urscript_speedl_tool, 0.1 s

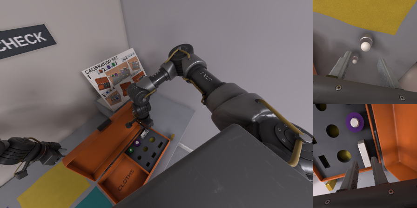R -74 586 320, -1 100 0, -80 -1 60, 27. L -474 589 171, 15 97 22, -83 0 56, 56. Base. Head -30 48. Camera 705, 0 74 67, 100 0 0

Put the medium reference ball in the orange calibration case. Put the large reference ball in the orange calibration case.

speedl(in_tool([-0.097, -0.009, -0.034, -0.02, 0.21, 0.58]), a=5) # right
rq_move(169) # right
speedl(in_tool([0.012, 0.004, 0.035, 0.00, 0.00, 0.00]), a=5) # left
rq_move(132) # left
set_base([0.000, 0.000, 0.00])
set_head([0.00, 0.00])
